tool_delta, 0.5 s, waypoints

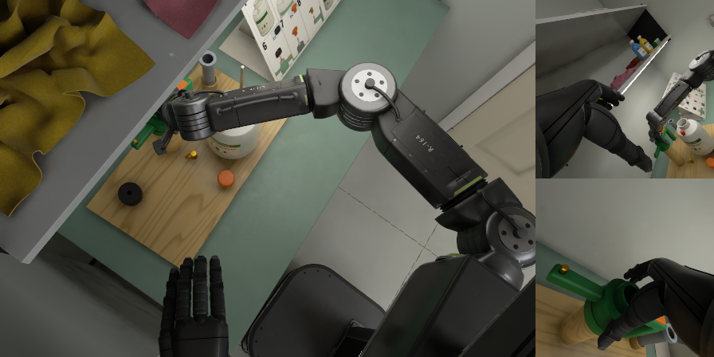R -151 857 389, -8 99 9, -67 -12 73, 81, tips 13 -10 103, 20 88 104, 5 89 105, -9 34 55, -19 34 49. L -16 503 1, -3 82 57, 5 57 -82, 81, tips 13 10 103, 18 -89 104, 3 -90 105, -11 -90 102, -24 -88 86. Base. Camera 1039, 9 96 28, 100 -9 0

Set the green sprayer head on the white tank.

R500499502500500500494t500506501i500492501m500495500r500500500l501499501 L500500500 B500500500
